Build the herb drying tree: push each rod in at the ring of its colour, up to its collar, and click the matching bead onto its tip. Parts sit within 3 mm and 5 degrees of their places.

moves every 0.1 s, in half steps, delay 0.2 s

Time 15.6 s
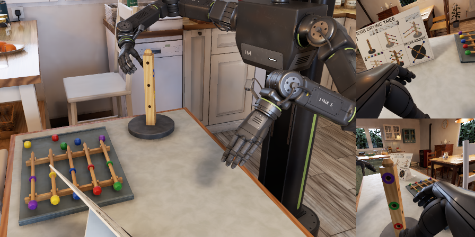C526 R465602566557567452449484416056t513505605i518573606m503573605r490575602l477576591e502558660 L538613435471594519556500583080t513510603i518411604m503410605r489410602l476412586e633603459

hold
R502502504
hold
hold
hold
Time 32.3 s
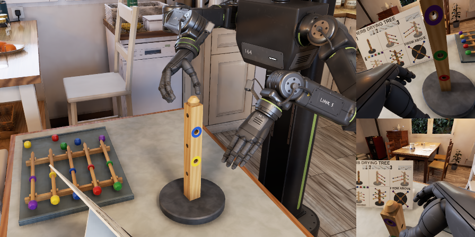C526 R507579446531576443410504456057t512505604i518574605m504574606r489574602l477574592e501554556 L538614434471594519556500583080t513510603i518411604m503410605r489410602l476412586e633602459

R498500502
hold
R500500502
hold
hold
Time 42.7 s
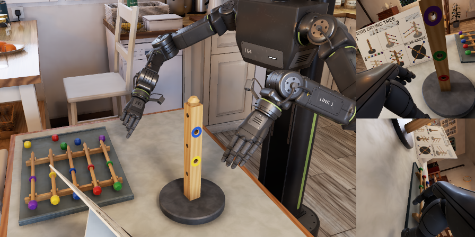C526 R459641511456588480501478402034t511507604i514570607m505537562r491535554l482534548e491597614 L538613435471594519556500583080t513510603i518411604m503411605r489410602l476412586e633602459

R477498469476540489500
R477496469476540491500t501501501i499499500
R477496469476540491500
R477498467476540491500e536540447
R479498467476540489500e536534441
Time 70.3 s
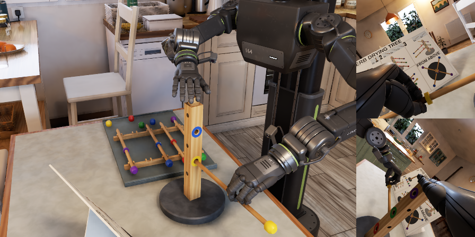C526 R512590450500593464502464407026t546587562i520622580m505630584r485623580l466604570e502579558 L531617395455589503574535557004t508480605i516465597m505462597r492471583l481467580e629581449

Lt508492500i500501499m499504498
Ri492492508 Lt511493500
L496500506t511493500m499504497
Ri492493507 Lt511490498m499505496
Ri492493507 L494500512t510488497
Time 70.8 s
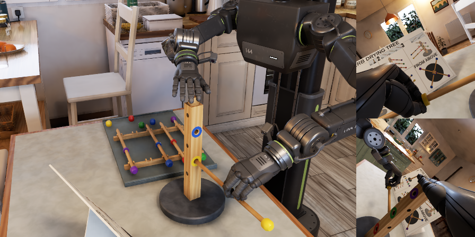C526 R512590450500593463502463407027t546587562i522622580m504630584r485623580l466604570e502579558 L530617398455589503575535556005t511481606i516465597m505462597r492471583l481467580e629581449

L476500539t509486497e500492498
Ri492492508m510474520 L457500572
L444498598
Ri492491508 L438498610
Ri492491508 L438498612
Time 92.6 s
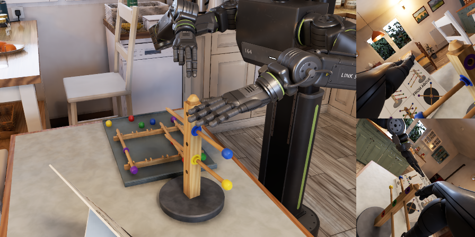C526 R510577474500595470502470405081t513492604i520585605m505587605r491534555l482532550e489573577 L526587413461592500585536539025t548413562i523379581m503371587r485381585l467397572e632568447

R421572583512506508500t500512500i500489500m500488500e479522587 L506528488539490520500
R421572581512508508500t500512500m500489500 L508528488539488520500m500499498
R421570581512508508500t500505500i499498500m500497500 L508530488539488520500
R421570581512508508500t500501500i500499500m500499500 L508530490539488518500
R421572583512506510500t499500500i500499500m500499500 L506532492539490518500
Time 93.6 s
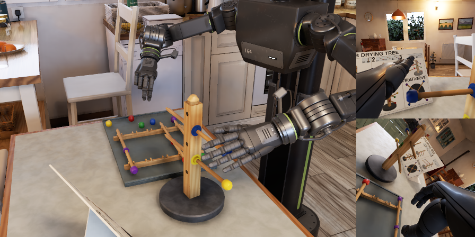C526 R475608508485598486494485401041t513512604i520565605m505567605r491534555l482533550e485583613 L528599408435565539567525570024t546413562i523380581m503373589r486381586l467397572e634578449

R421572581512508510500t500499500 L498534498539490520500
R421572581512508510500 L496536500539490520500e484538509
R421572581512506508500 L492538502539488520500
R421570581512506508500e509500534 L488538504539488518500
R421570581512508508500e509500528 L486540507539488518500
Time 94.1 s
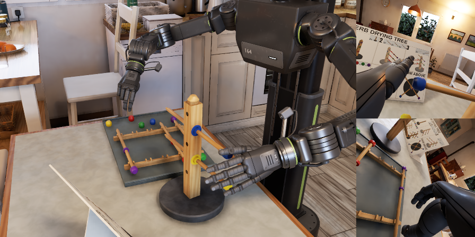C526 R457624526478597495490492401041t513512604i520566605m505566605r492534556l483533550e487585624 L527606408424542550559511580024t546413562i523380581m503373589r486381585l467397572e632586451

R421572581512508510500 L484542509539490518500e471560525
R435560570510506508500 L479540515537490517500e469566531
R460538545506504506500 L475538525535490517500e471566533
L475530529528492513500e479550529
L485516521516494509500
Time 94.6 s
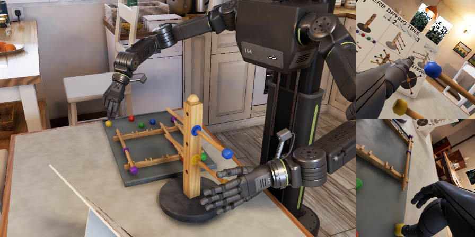C526 R440639543472596504485500401041t513513604i520566605m505566605r492534556l483533550e489585629 L523614409416515552552493585024t546413562i523380581m503373589r486381585l467397572e626599456

hold
hold
hold
hold
hold
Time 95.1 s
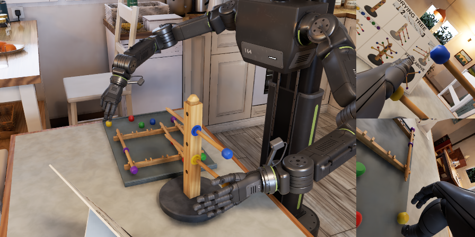C526 R439640544471596505484500401041t513513604i520566605m505566605r492534556l483533550e489586630 L520617412414506550549487586024t546413562i523380581m503373589r486381585l467397572e625602459

R502498500 L502500500r500501500
R502498498 L502500498r500498497
hold
L502498500
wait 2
R496516504t500505500i500495500m500495500
R490534506
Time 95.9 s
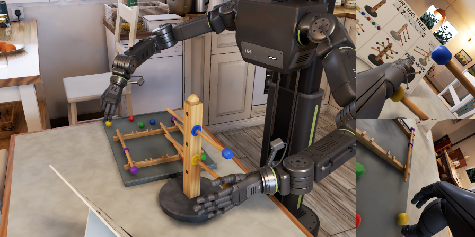C526 R439640543471596505484500401041t513513604i520566605m505566605r492534556l483533550e489586629 L520617412414506550549488586024t546413562i523380581m503373588r486381586l467397572e625602459

R488542506t500505500
R488534504t500504500i500496500m500495500
R494520504t500504500i500496500
Rt500504500i500496500m500496500
Rt500504500i500496500m500495500
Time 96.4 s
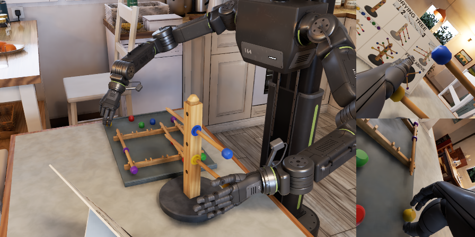C526 R437647544471596505485500401028t513519605i520559605m505559605r492534556l483533550e490588627 L520617412414506550549487586024t546413562i523380581m503373588r486381585l467397572e625602459

Rt500504500i500496500
Rt500504500i500496500m500495500
Rt500504500i500496500m500495500
Rt500499500i500495500m500498500
Rt500502500i500499500
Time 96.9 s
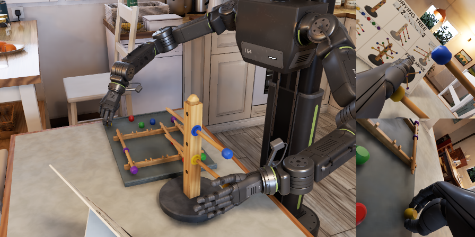C526 R437647544471596505485500401018t513523605i520554605m505553605r492534556l483533550e490588627 L520617412414506550549488586024t546413562i523380581m503373588r486381585l467397572e625602459

Rt501510497i499498499m500497498r500500499l500500499
Rt502518494i499495498m500494497r500500497l500500498
R502484500t502522492i499492497m499491496
R502468498t501519494i499490497l501500498
R508446490494502494500m499490496r500500498l501500498
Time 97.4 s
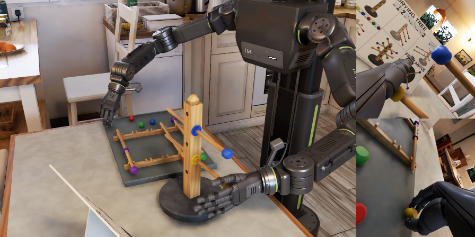C526 R437647544471596505485500401015t513526604i520553605m505553605r492534553l482533548e490588627 L520617412414506550549487586024t546413562i523380581m503373588r486381585l467397572e625602459

R517436481490506488500r500500498
R529442463483508479500r500500498l500500498 Lr500501500
R536458451477512471500 Lr499498497
R544474442473514467500r500500498l500500498
R544480440473514465500 Lm500498497
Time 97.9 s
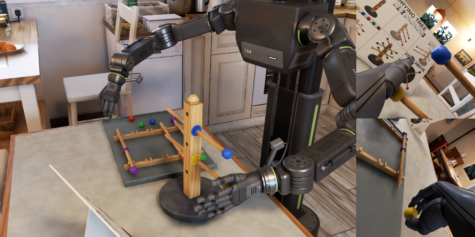C526 R441636538481598497480493402014t513526604i521553605m504552605r492533551l482533546e489586627 L520617412414506550549488586024t546413562i523380581m503373588r486382587l467397572e625602459

R546482440473514467500e499512476
R544480440471514467500i497489496r500501498l500501499 Lr500497496
R544480440471514467500
R544480442471516465500
R546482442473514465500 Lm500498497
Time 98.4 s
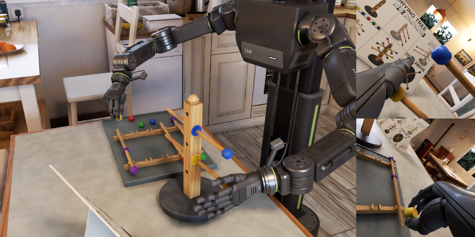C526 R452631524506597478466481408014t513526604i520553605m504551605r492534548l482534544e489589622 L520617412414506550549488586024t546413562i523380581m503373588r485381585l467397572e625602459

R546482442473514467500
R546482440473514467500
R546484440471516467500
R546484442471516467500
R546484442471514467500
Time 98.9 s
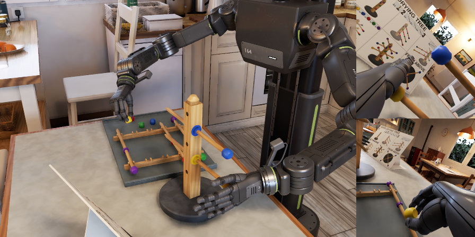C526 R462627510526586457450474417014t513526604i520553605m504551605r492534548l482534544e490595617 L520617412414506550549487586023t546413562i523380581m503373589r485381585l467397572e625602459

R546484442471514467500 Lr500501500
R546484440473514465500e515528467 Lr500498497
R548484440473514465500e517530465
R548484440473514467500e521532463
R548486442471516467500e528540461
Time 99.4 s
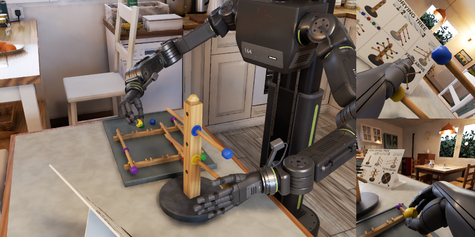C526 R473623496541567437434473429014t513526604i520553605m504551605r492534548l482534544e494601611 L520617412414506550549488586023t546413562i523380581m503373589r486382586l467397572e625602459

R548484440471516467500e534544457
R548484440471516467500e542552452
R548486440473514467500e552556446
R548488438477512471500
R546490440481510477500
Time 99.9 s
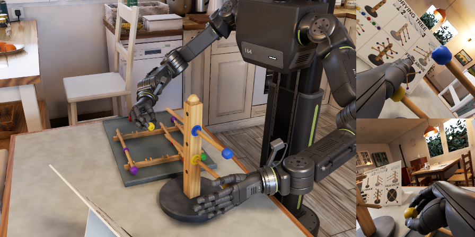C526 R483620481546541421421479443014t513526604i520553605m504551605r492534548l482534544e502611601 L520617412414506550549487586023t546413562i523380581m503373589r486381586l467397572e625603459

R534492457
R517496479
hold
Rt501518494m501492497r500501499l500501499
R502498504
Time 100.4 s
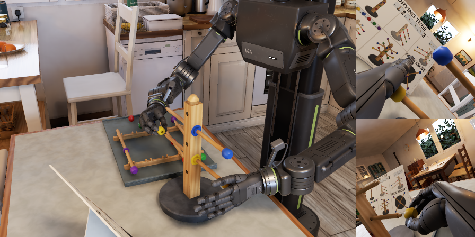C526 R489618472546529416417482448014t513526604i520553605m504551605r492534548l482534544e510618593 L520617412414506550549487586024t546413562i523380581m503373589r486381585l467397572e625602459

hold
hold
R504498496498500498500 L498498508
R508498490496502498500 L494498512
R513500486496502498500 L489498516
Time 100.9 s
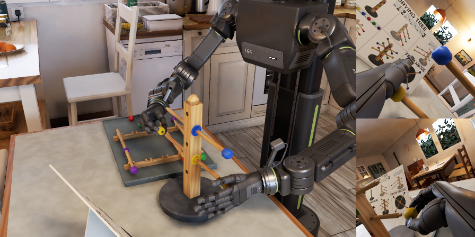C526 R490618472546529416416483448014t512526604i520553605m505552605r492535547l482535543e510618593 L520617412414506550549487586024t546413562i523380581m503373589r486381585l467397572e625603459

R513500486496502498500 L489498514
R510500488 L494496512
R506500492
R506500494
R506498494 Lr500501500
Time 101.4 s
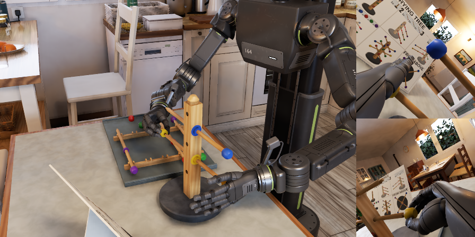C526 R492619469546526415416483449014t512526604i520553605m505552605r492535547l482535543e513619590 L518617414414506550549487586024t546413562i523380581m503373588r486381585l467397572e625603459

R506498492 Lr500498497
R506498490
hold
hold
R504498500
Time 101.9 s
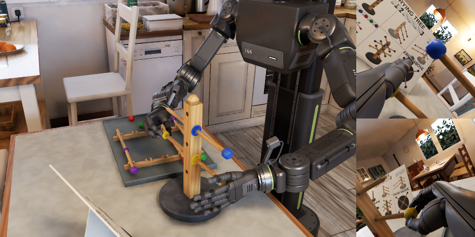C526 R493619467546526415416483449014t512526604i520553605m505552605r492535547l482535543e514619587 L518617414414506550549487586024t546413562i523380581m503373588r486381586l467397572e625603459

hold
hold
Rt502513496i499492498m500494498r500501500 L513488478502500502500
Rt501505499i500497499m500498499 L522472459502502504500
R502498500t500499500i500501500m500501500r500499500 L518436455504504506500
Rt500499500m500501500r500499500 L503404472504506506500
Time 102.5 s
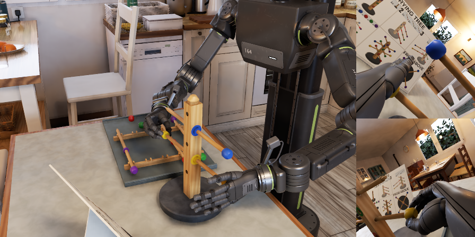C526 R493619467546526415416483449015t512525604i520553605m505552605r492536547l482535543e514619587 L519616412414505550549487586024t546413562i523380581m503373588r486381585l467397572e624602458

Rt500498500i499502500m500502500 L492394506500506500500
R500498506t500498500i500503500m500503500 L487408534494504494500e529442473
R489498526t500495500i500506500m500507500r500500501l500500501 L491442536
R478498545500500502500t501490500i500511500m500512500l501498502 L497472522
R474504565508496510500i500509500r500499505l500498504 Lm500498497
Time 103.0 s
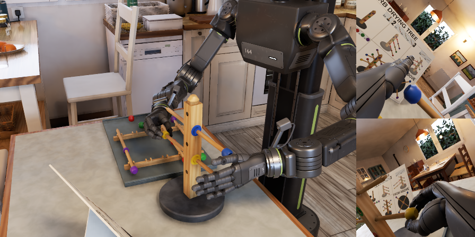C526 R493619467546526415416483449021t511522604i520556605m505555605r492535547l482535543e513619588 L519598410416505553553487584024t546413562i523380581m503373588r486381585l467397572e627592453

R475508575515492521500l500499503
R483510579523488529500l500500502
R489510576527486533500i500501500l500500501
R495512572529484533500r500500502l500500501
R495514570529484535500l500500501
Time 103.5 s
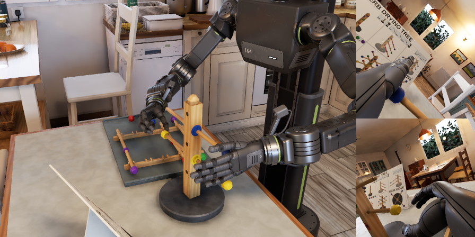C526 R488621481545540420420477444040t512513604i520566605m505566605r492534552l482533547e505615603 L519597411416506554553488584024t546413562i523380581m503373588r486381585l467397572e628591453

R495516570529484535500r499500503l500500503
R495514570529484535500 Lr500501500
R495516570529484535500 Lr499498497
R497516570529484533500
R497516570529484535500
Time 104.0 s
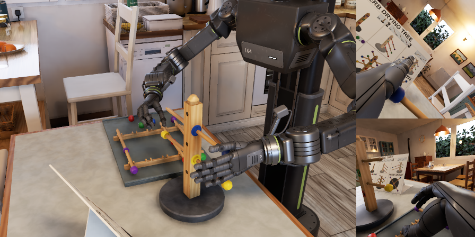C526 R486625496539567437435472430041t512513604i520566605m505566605r491534555l482533550e498607615 L519597411416506554553488584024t546413562i523380581m503373588r486382586l467397572e628591453

R497516570529484535500
R495516568529484535500 Lr500497496
R495516568529484533500
R497516568529484533500
R497518568529486533500
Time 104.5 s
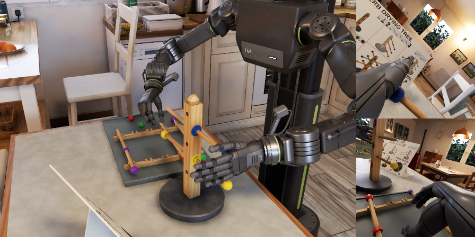C526 R484630512524587457451473417041t512513604i520566605m505566605r491534556l482533550e495599626 L519597411416506554553488584024t546413562i523380581m503373588r485381585l467397572e628591453

R499518568529486535500
R497518568529486535500
R499518568529484535500
R497518568529484533500
R499520568529484533500
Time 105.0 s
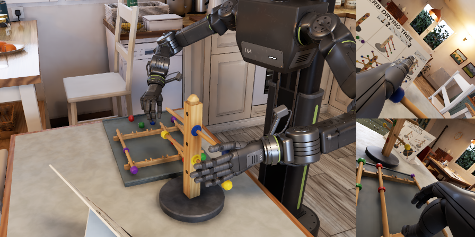C526 R483634528503598479467481408041t512513604i520566605m505566605r491534556l482533550e494593634 L519597411416506554553488584024t546413562i523380581m503373588r485381585l467397572e628591453

R499520568529486533500
R499520568529486535500 Lr500501500
R498520564527486533500e503478526 Lr500498497
R498512546519490523500
hold
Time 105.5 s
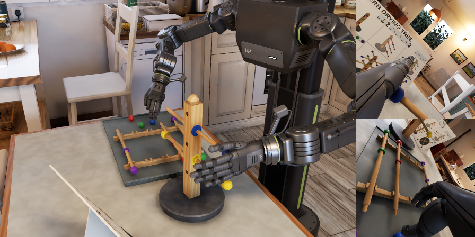C526 R482639543478598499481495402041t512513604i520566605m505566605r491534556l482533550e496588642 L519597411416506554553488584024t546413562i523380581m503373588r485382586l467397572e628591453

hold
hold
hold
R496518502t500505500i500495500m500495500
R490536504
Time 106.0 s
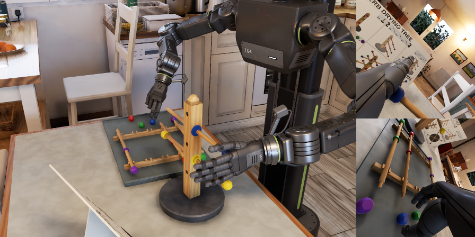C526 R481640547471596504484500401041t512513604i520566605m505566605r491534556l482533550e495587643 L519597411416506554553488584024t546413562i523380581m503373588r485381586l467397572e628591453

R488544506t500505500m500495500
R490536506t500504500i500496500m500495500
R494522504t500504500i500496500m500495500
Rt500504500i500496500m500495500
Rt500504500i500496500m500495500
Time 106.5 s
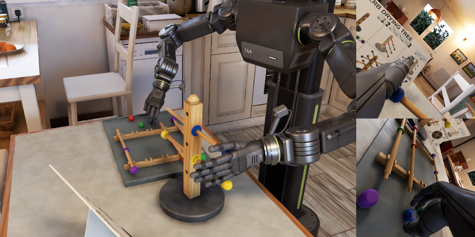C526 R479647548471596504484500401028t513519605i520559605m505559605r491534556l482533550e496589642 L519597411416506554553488584024t546413562i523380581m503373588r485381585l467397572e628591453

Rt500505500i500496500m500495500
Rt500505500i500496500m500495500
Rt500505500i500496500m500495500
Rt500499500i500495500m500500499
Rt500503499i500499500m500498499
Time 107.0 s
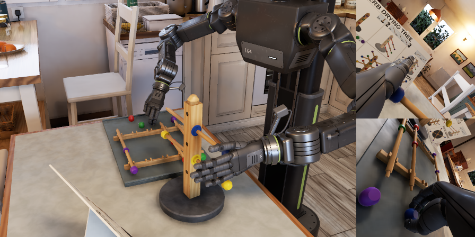C526 R479647548471596504484500401018t513523605i520554605m505553606r491534556l482533550e496589642 L519597411416506554553488584024t546413562i523380581m503373588r485381585l467397572e628591453

Rt501511497i500497499m500495498r500500499l501500499
R500496502t502519494i499495498m500492497r500500497l501500498
R500484502t501516495
R500466498i499494498m499492497l501500498
R502444490496502496500t501513496m499491497r500500498l501500498
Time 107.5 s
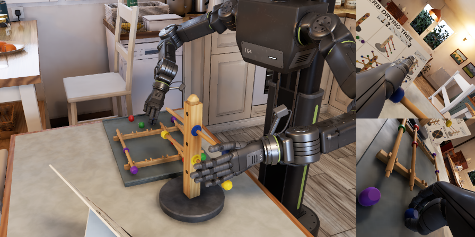C526 R479647548471596504484500401015t513525604i520553605m506553606r491534554l482533548e496589642 L519597411416506554553488584024t546413562i523380581m503372588r485381585l467397572e628591453

R503430478490506490500r500500498 Lr500501500
R505432462483510479500r500500498l500500498 Lm500499498r500498497
R506444448477512471500
R506454440473514467500r500500498l500500498 Lm500498497
R506458438471516467500 Lm500498497
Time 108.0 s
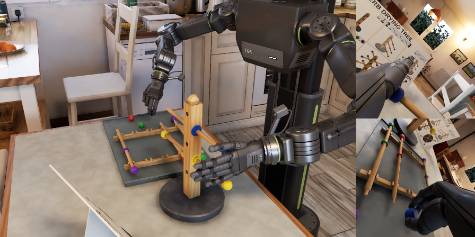C526 R480634542481598497479493402015t513525604i520553605m505552606r491533551l482533546e494587640 L519597411416506554553488584024t546413562i523380581m503373588r486382586l467397572e628591453

R506460438471516467500
R506462438471514467500t500513496r500501498l500501499
R506462438471514467500
R506462438471516469500
R508464438471516467500
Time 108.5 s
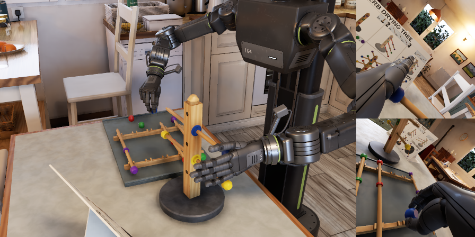C526 R481626527505597477465481408015t513525604i520553605m505552606r492534549l482534544e492590633 L519597411416506554553488584023t546413562i523380581m503374589r486381585l467397572e628591453

R508464438471516467500
R508464438471516467500
R508464440471516469500e502522460
R508464440471516469500t500514496i499493498m500491496r500501499l500501499
R508464438471516469500
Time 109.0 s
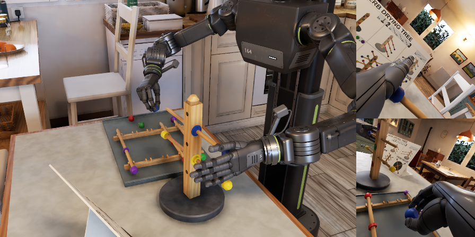C526 R484617512525586456448474419015t513525604i520553605m505552606r492534548l482534544e492595625 L519597411416506554553488584023t546413562i523380581m503374589r486381585l467397572e628591453

R508466438471516467500t500513496i499494498
R508466438471514467500t501515496i498494498r500501499
R508466438471514467500t501517494i498493497m500490495
R510464438471516467500t501519494i498492497m500489495
R510466440471516467500
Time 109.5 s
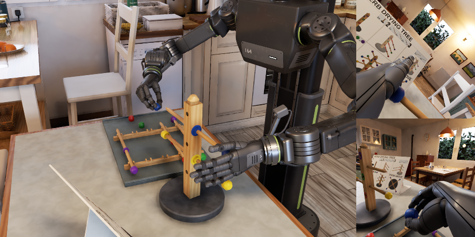C526 R486609497538567436433472431015t513525604i520552605m505552606r492536547l482535543e495602615 L519597411416506554553488584023t546413562i523380581m503374589r486381585l467397572e628591453

R510466440471516467500
R510466438471516467500
R510468436473516469500 Lr500501500
R517472435475514473500 Lr500498497
R522478435481512477500
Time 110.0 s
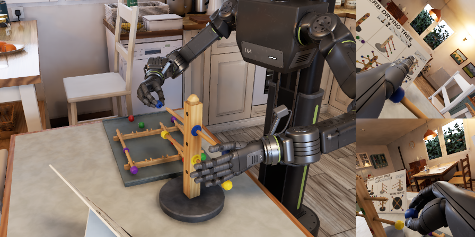C526 R488601483544541420419479445014t513525604i520552605m506552606r492536547l482535543e502611601 L519597411416506554553488584023t546413562i523380581m503374589r486381585l467397572e628591453

R520486455489508486500
R511492478
Rt501516495i499494498m499490496
Rt501513496i499495499m499492497
hold
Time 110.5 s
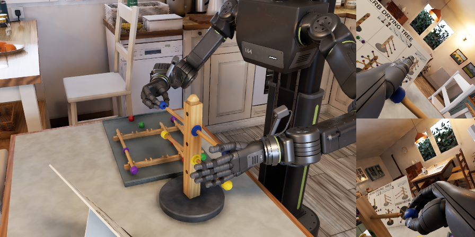C526 R491598473543529415415483451014t513525604i520552605m505552606r492536547l482535543e509616591 L519597411416506554553488584024t546413562i523380581m503373589r486381586l467397572e628591453

hold
Rt500513496i499494498m500491496
hold
R500498504
hold
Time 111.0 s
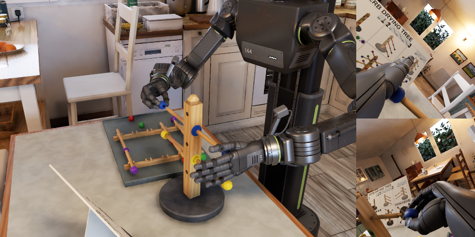C526 R491598473543529415414483451015t513525604i520552605m505552606r492536547l482535543e509616591 L519597411416506554553488584024t546413562i523380581m503373589r486381585l467397572e628591453

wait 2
R504498498498502500500 L498498508
R508496492496504498500 L495498514
R510496488496506498500 L493498518
R513496486496506498500 L493498516
R510498488496506498500 L496498512
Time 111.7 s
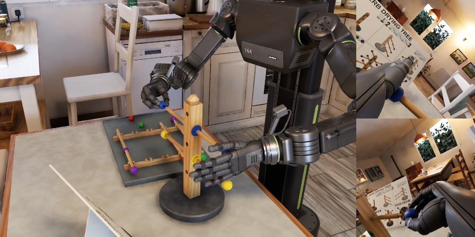C526 R491598472542528414414483452015t513525604i520552605m505552606r492536547l482535543e511617589 L518597412416506554553488584024t546413562i523380581m503373588r486381585l467397572e628591453

R506498490
R504500492
R504500494500500500500
R506500492 Lr500501500
R508498492 Lr499498497
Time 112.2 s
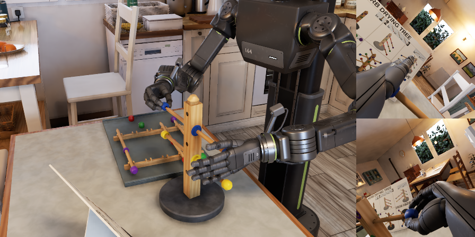C526 R493598469540526412412483455015t513525604i520552605m505552606r492536547l482535543e514619586 L517597414416506554553488584024t546413562i523380581m503373588r486381585l467397572e628591453

R506498494
hold
Lm500498497
Lr500497496
hold
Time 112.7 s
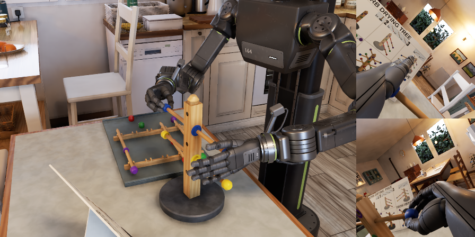C526 R494598468540526412412483455015t513525604i520552605m505552606r492536547l482535543e515619585 L517597414416506554553488584024t546413562i523380581m503373588r485381585l467397572e628591453

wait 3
L498496506
hold
hold
L500498506
hold
hold
Rt500507498i499497499m500496498 Lr500501500
Rt499500500i500499500m500499500 Lr500498497
Rt500499500i500501500m500501500
Rt500499500i500502500m500502500
Rt500499500i500503500m500502500
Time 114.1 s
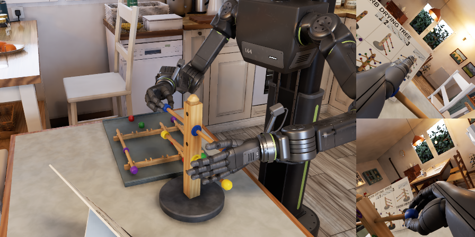C526 R494598468540526412412483455017t512523605i520552605m505553606r492536547l482535543e515619585 L517597414416506554553488584024t546413562i523380581m503373589r486382587l467397572e628591453

Rt500498500i500503500m500503500
R500498504t500492500i500508500m500509500r500500502l500499503
Ri500508500r500499503
Rr500498506l501498505
Ri500503500m500503499l500500503
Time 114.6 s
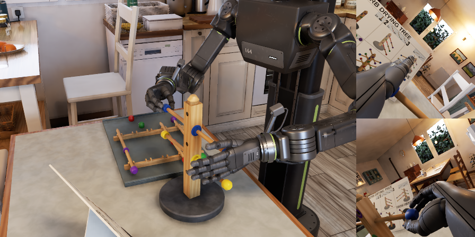C526 R494598468540526412412483455028t512519605i520559605m505559606r492536548l482534544e515619585 L517597414416506554553488584024t546413562i523380581m503373588r486381585l467397572e628591453

Rr500500503l500500503
Rr500500503l500500501
Rr500500502l500500501
hold
Rr500500501l500500501
Rl501499501
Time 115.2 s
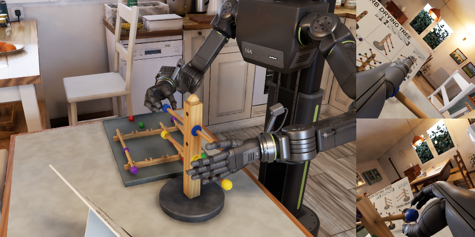C526 R494598468540526412412483455037t512515605i520563605m505564605r492534555l481534549e515619585 L517597414416506554553488584024t546413562i523380581m503373588r486381585l467397572e628591453

R495498514l501499501
R485498531
R472498555
R459498576e461492571
R461498573e463488569
R476498547
